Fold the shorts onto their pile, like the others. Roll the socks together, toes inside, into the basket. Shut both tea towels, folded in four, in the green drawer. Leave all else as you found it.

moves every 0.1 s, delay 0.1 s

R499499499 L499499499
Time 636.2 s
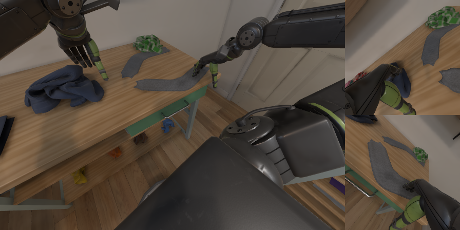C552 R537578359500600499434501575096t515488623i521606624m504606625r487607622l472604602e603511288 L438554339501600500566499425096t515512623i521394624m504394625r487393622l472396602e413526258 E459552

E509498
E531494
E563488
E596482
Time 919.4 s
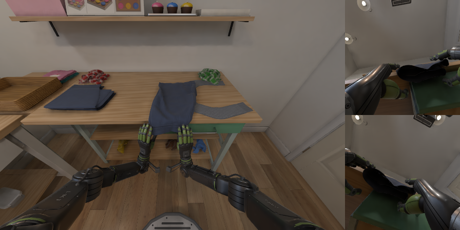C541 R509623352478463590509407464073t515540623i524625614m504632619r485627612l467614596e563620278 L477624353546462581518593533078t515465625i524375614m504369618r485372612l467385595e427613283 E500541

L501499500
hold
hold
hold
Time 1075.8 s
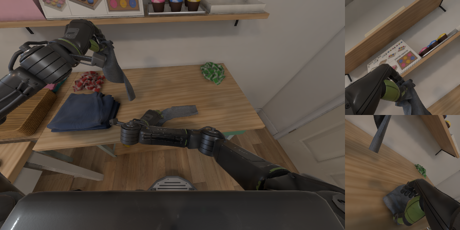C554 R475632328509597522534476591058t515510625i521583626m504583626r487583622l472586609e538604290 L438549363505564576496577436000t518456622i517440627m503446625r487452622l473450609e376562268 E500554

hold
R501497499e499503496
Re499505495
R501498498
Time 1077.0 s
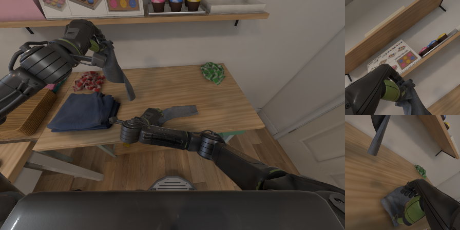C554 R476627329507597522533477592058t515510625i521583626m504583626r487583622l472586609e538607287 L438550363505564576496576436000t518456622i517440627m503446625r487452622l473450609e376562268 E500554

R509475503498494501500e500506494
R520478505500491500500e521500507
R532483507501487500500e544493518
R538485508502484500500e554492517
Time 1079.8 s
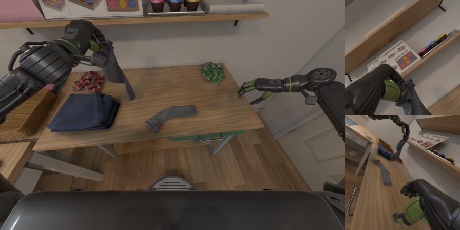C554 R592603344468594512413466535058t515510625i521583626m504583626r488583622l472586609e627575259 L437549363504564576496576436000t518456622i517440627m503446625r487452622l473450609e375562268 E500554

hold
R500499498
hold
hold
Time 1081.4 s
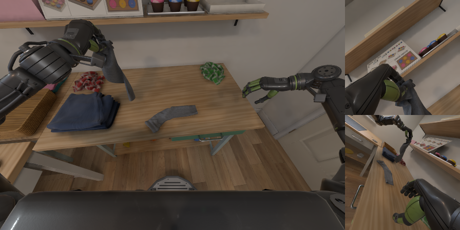C554 R596602345467594511411466530058t515510625i521583626m504583626r488583622l472586609e625575263 L437549363504564576496576436000t518456622i517440627m503446625r487452622l473450609e375562268 E500554

L514500497500498500500
L517500497500498500500
L518500498500498500500
L521501497500497500500
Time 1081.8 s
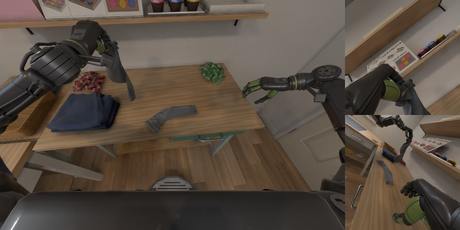C554 R596602345467594511411466530058t515510625i521583626m504583626r488583622l472586609e625575263 L443550362503565576497576436000t518456622i517440627m503446625r487452622l473450609e377564272 E500554

L525501496500497500500
L529501496500496500500
L532501496500496500500
L533501496501496500500e530504531
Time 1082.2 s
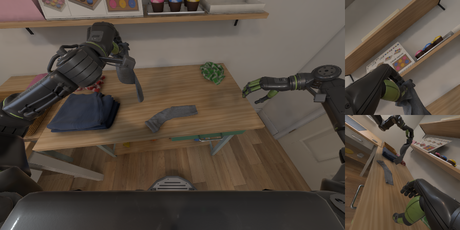C554 R596602345467594511411466530058t515510625i521583626m504583626r488583622l472586609e625575263 L454551361499565576501576435000t518456622i517440627m503446625r487452622l473450609e386567284 E500554

L533502496500496500500e533502530
L533501496500495500500e537502530
L533501496500495500500e537503527
L532501496500496500500e537501523
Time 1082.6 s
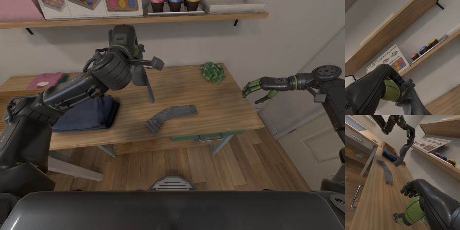C554 R596602345467594511411466530058t515510625i521583626m504583626r488583622l472586609e625575263 L469551360494564576505577436000t518456622i517440627m503446625r487452622l473450609e400569297 E500554

L533501496500496500500e538500521
L533502496500496500500e540499519
L533501496500496500500e540499516
L532501496500496499500e540498513
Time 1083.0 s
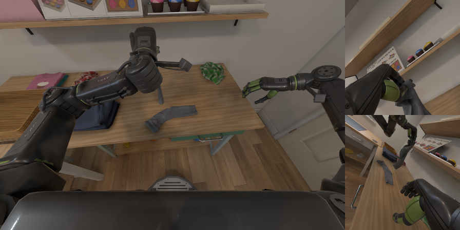C554 R596603345467594511411466530058t515510625i521583626m504583626r488583622l472586609e625575263 L483553359489564576508576436000t518456622i517440627m503446625r487452622l473450609e417569306 E500554

L532501496501495499500e541497511
L532502496500495500500e541497509
L533501496500496500500e540495507
L533501495500496500500e540496504
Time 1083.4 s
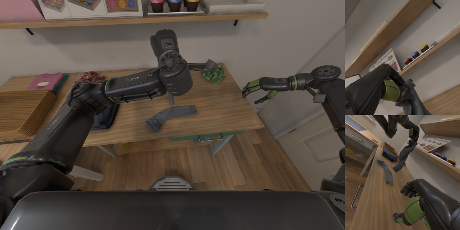C554 R596603345467594511411466530058t515510625i521583626m504583626r488583622l472586609e625575263 L498554358484565575513576437000t518456622i517440627m503446625r487452622l473450609e434568311 E500554

L532501495500496500500e543503500
L532501496500496500500e543511496
L532502496500496500500e545515492
L532501496501496500500e544511490
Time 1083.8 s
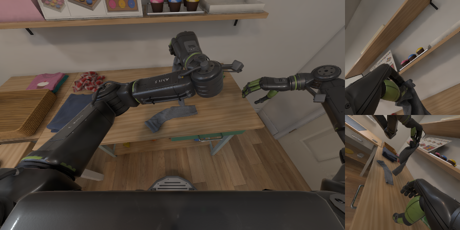C554 R596603345467594511411466530058t515510625i521583626m504583626r488583622l472586609e625575263 L512555356479565574517576438000t518456622i517440627m503446625r487452622l473450609e452569311 E500554

L532501496501496499500e541506489
L529501496500497499500
L526501496500497500500
L521500497501497500500
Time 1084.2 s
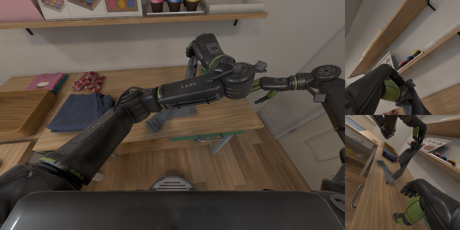C554 R595603345467594511411466530058t515510625i521583626m504583626r488583622l472586609e624575263 L526556355475565572521576439000t518456622i517440627m503446625r487452622l473450609e469571307 E500554

L517500498501498500500
L515500498500498500500e518491494
L514500498e514488496
L508499498
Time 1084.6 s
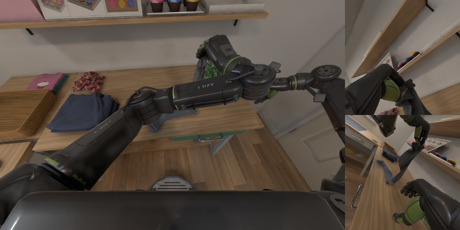C554 R595603345467594511411466530058t515510625i521583626m504583626r488583622l472586609e624575263 L534556354472564571523577440000t518456622i517440627m503446625r487452622l473450609e479569304 E500554

hold
hold
L498499499
hold
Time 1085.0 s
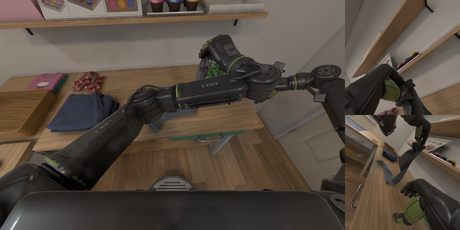C554 R595602345467594511411466530058t515510625i521583626m504583626r488583622l472586609e624575263 L535556354472564571523577440000t518456622i517440627m503446625r487452622l473450609e480567303 E500554

hold
L498499498
hold
L497499498
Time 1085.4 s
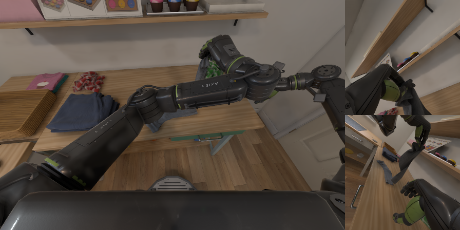C554 R595602345467594511411465530058t515510625i521583626m504583626r488583622l472586609e624575263 L535556354472564571523577440000t518456622i517440627m503446625r487452622l473450609e480567303 E500554

L498499498
hold
hold
hold
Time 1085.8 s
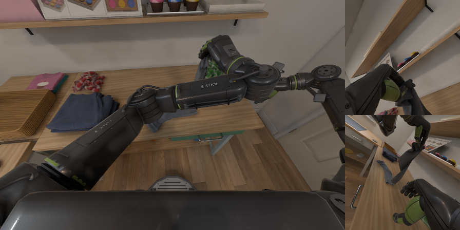C554 R595602345467594511411466530058t515510625i521583626m504583626r488583622l472586609e624575263 L535556354472564571523577440000t518456622i517440627m503446625r487452622l473450609e480567304 E500554

hold
hold
hold
hold
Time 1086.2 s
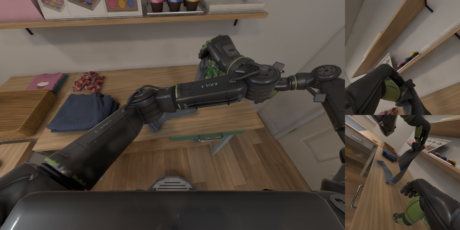C554 R595602345467594511411466530058t515510625i521583626m504583626r488583622l472586609e624575263 L535556354472564571523577440000t518456622i517440627m503446625r487452622l473450609e480567303 E500554

hold
L499500499
L499505499500500499500
L499510498499502499500e498504500
L498513499498503499500e494501503
L497513499498503499500e492499504
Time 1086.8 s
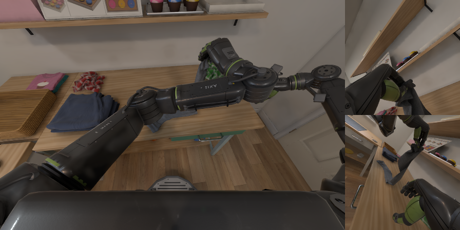C554 R595602345467594511411465530058t515510625i521583626m504583626r488583622l472586609e624575263 L535559354474565571523576439000t518456622i517440627m503446625r487452622l473450609e479568304 E500554

L493510498498503499500e491504503
L489505497498503499500e489510502
L487504496499503499500
L486504496499502499500
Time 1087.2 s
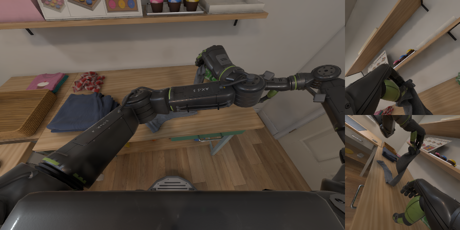C554 R595603345467594511411465530058t515510625i521583626m504583626r488583622l472586609e624575263 L533564354478567570520574436000t518456622i517440627m503446625r487452622l473450609e475570305 E500554

L486504496499502500500
L487505496499503500500
L487505496499503500500
L487505496498503500500
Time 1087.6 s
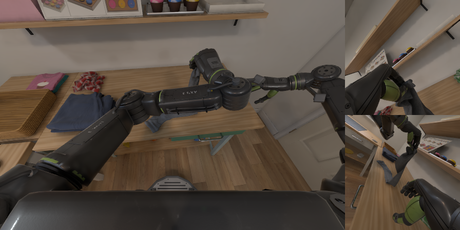C554 R595602345467594511411465530058t515510625i521583626m504583626r488583622l472586609e624575263 L528566352481568570518573434000t518456622i517440627m503446625r487452622l473450609e468574307 E500554

L487506497498504500500
L488507497498505499500e481504503
L488507497498506499500e479500504
L488507497498507500500e479501503
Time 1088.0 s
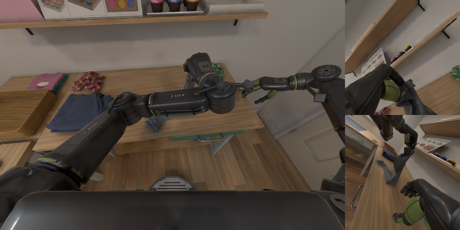C554 R595602345467594511411465530058t515510625i521583626m504583626r488583622l472586609e624575263 L523570351486571569514571431000t518456622i517440627m503446625r487452622l473450609e461577308 E500554

L488508497497507500500e481507500
L489508497497506500500e482512498
L489508497498506500500
L489508497498506499500
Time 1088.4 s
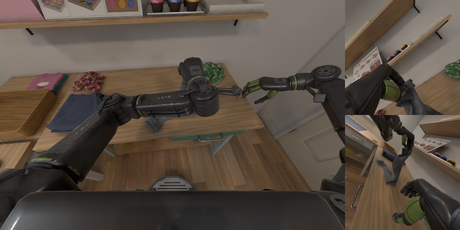C554 R595603345467594511411466530058t515510625i521583626m504583626r488583622l472586609e625575263 L519574350493573568507568427000t518456622i516440626m503446625r487452622l473450609e452579308 E500554

L488508497498507499500
L488508497498507500500
L488508497498506500500
L489508496497506500500
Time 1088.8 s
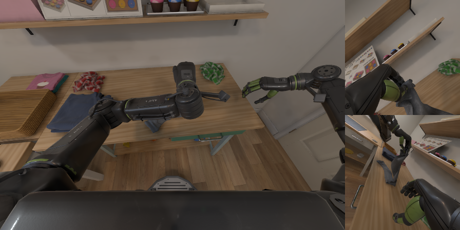C554 R596602345467594511411465530058t515510625i521583626m504583626r488583622l472586609e625575263 L515577350500575566500566425000t518456622i516440626m504446625r487452622l473450609e442583307 E500554

L489508496497507500500
L488508496497508500500
L488509497496508501500
L488509497496507501500
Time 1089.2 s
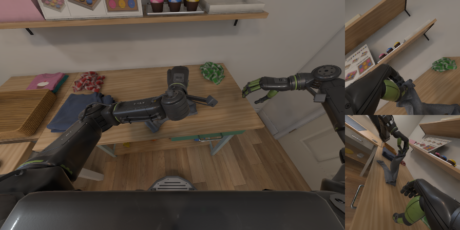C554 R596602345467594511411465530058t515510625i521583626m504583626r488583622l472586609e625575263 L511582348507578562492563422000t518456622i516441626m504446625r487452622l473450609e433586304 E500554

L489509496496507501500
L489509496496508501500e477499494
L489509497496508501500e476498493
L488509497497508500500e477499491
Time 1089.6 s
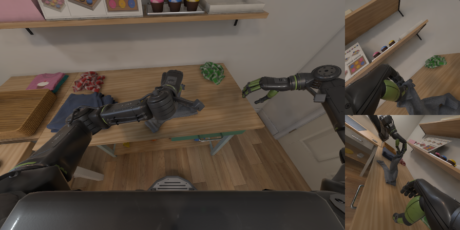C554 R596602345467594511411465530058t515510625i521583626m504583626r488583622l472586609e625575263 L506586347512582556482557420000t519456622i516441626m504446625r487452622l473450609e423586302 E500554

L489509496497508500500
L489510497496507501500
L489509497496507501500
L489508497496507501500
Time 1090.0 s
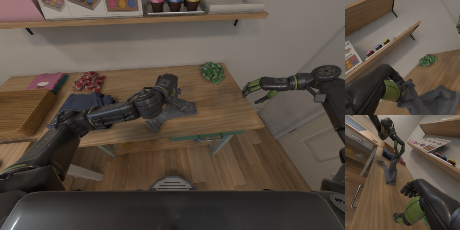C554 R596602345467594511411466530058t515510625i521583626m504583626r488583622l472586609e625575263 L502591346517585550472553420000t519456622i516441626m504446625r487452622l473450609e413586298 E500554

L493504497498505500500
L497501498
hold
hold
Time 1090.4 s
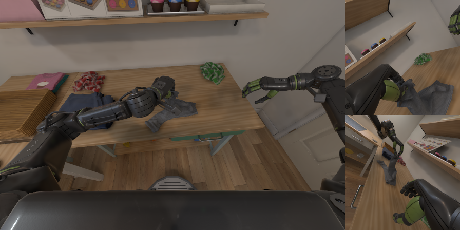C554 R596602345467594511411466530058t515510625i521583626m504583626r488583622l472586609e625575263 L500593345520586546466550421000t519456622i516441626m504447625r487452622l473450609e408586295 E500554

hold
hold
L498499500
hold
L498499500
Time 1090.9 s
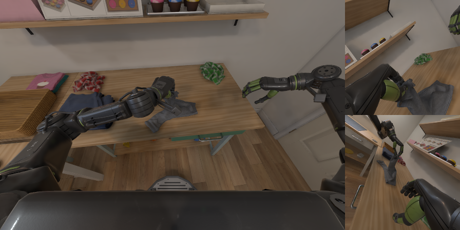C554 R596602345467594511411466530058t515510625i521583626m504583626r488583622l472586609e625575263 L500594345520586546466550420000t519456622i516441626m504447625r487452622l473450609e408586295 E500554

hold
hold
hold
L501496500499506501500
L503494500498511502500
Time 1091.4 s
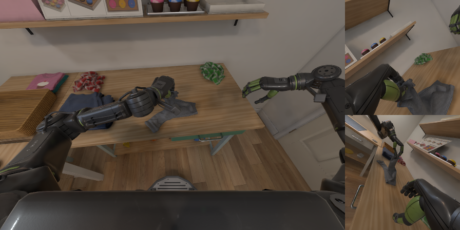C554 R596602345467594511411466530058t515510625i521583626m504583626r488583622l472586609e625575263 L500594345520586546466550420000t519456622i516441626m504447625r487452622l473450609e407585295 E500554

L504492501498513503500
L504492501498514502500
L504491501497514502500
L505491500497514502500
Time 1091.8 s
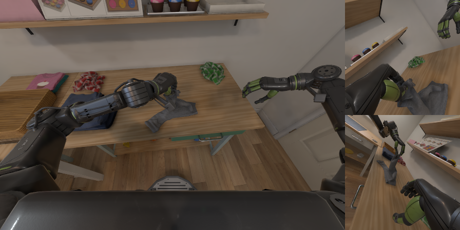C554 R596602345467594511411466530058t515510625i521583626m504583626r488583622l472586609e625575263 L502591346525589539450546427000t519456622i516441626m504447625r487452622l473450609e404580296 E500554

L504492501498514502500e495480504
L504492501498514502500
L504492501498514502500
L504492500497514502500
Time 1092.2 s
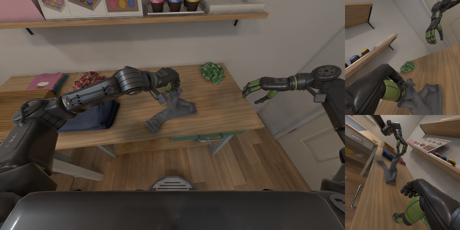C554 R596603345467594511411466530058t515510625i521583626m504583626r488583622l472586609e625575263 L504588346529591530434542437000t519456622i516441626m504447625r487452622l473450609e402572297 E500554

L504492500497513502500
L505492500498513502500
L504494500499514502500
L503494500499514502500
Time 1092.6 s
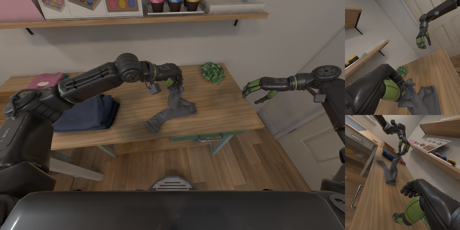C554 R596603345467594511411466530058t515510625i521583626m504583626r488583622l472586609e625575263 L507585347531593521422537450000t520456622i516441626m504447625r487452622l473450609e403565299 E500554

L502495500499513502500
L502495500500513501500
L502496500500513501500
L502496500500514502500
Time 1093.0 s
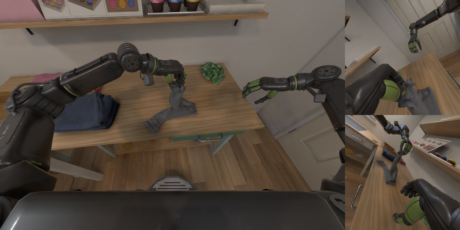C554 R596603345467594511411466530058t515510625i521583626m504583626r488583622l472586609e625575263 L508584347532594513412535467000t520455622i516441626m504447625r487452622l473450609e405563301 E500554

L502496499500514502500
L502495499500513502500
L502495500500513502500
L503495500500514502500
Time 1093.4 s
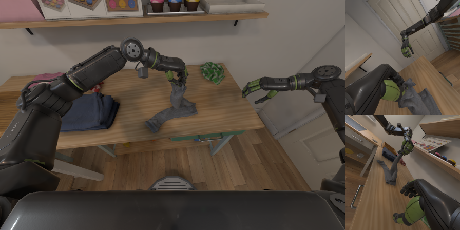C554 R596603345467594511411466530058t515510625i521583626m504583626r488583622l472586609e625575263 L510582347531595507407532485000t520455621i516441626m504447625r487452622l473450609e410563304 E500554

L503495500500514502500
L502495500500513502500
L502495500500513501500
L502495499500513502500
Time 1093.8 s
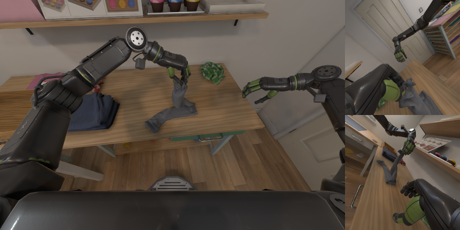C554 R596603345467594511411466530058t515510625i521583626m504583626r488583622l472586609e625575263 L511580347530596500405529504000t520455621i516441626m504447625r487452622l473450609e417563307 E500554

L502495499500513502500e520491508
L502495500500513502500
L503496500500513502500
L503496499500512502500
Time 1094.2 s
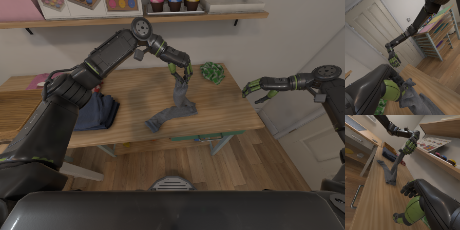C554 R596602345467594511411466530058t515510625i521583626m504583626r488583622l472586609e625575263 L513578348526596494407527526000t520455621i516441626m504448625r487452622l473450609e428559311 E500554

L501497499500508501500
hold
hold
hold
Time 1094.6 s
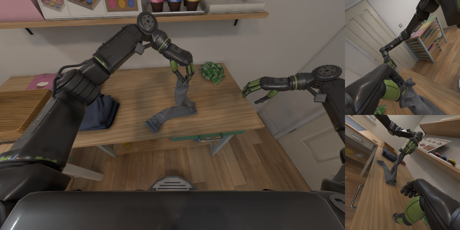C554 R596602344467594511411465530058t515510625i521583626m504583626r488583622l472586609e625575262 L513578347524597491410526535000t521455621i516441626m504448625r487452622l473450609e431558312 E500554

hold
L499499499
hold
hold
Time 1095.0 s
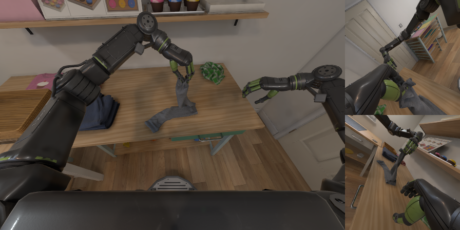C554 R596602344467594511411466530058t515510625i521583626m504583626r488583622l472586609e625575263 L513578348524597491410526534000t521455621i516441626m504448625r487452622l473450609e431558312 E500554

hold
hold
hold
hold
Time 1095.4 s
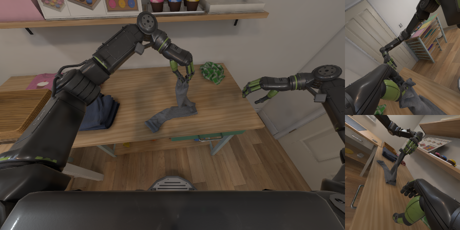C554 R596602345467594511411466530058t515510625i521583626m504583626r488583622l472586609e625575263 L513578348524597491410526534000t521455621i516441626m504448625r487452622l473450609e431558312 E500554

hold
hold
hold
L503495501500498500500
L507491503500495499500
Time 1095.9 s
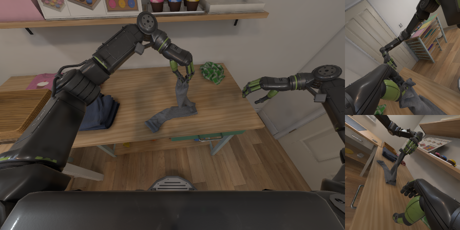C554 R596602345467594511411466530058t515510625i521583626m504583626r488583622l472586609e625575263 L513578348524597491409526534000t521455621i516441626m504448625r487452622l473450609e431558312 E500554

L509490504500494499500
L508490504500494499500
L508490504500494499500
L508490504500494498500
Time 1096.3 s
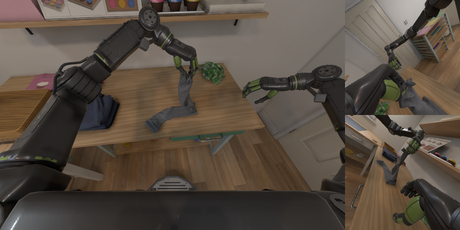C554 R596602345467594511411465530058t515510625i521583626m504583626r488583622l472586609e625575263 L517574350526596493407527526000t521455621i516441626m504448625r487452622l473450609e433556312 E500554

L508490504500495498500
L508490504500495499500
L509490504500494499500
L509491504500494499500
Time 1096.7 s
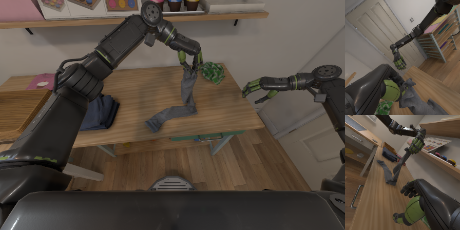C554 R596602344467594511411466530058t515510625i521583626m504583626r488583622l472586609e625575262 L522570353528596495406528518000t521455621i516441626m504448625r487452622l473450609e435554313 E500554

L508491504500494499500
L508490504500494499500
L508490504500494499500
L507491504500495499500e506492501
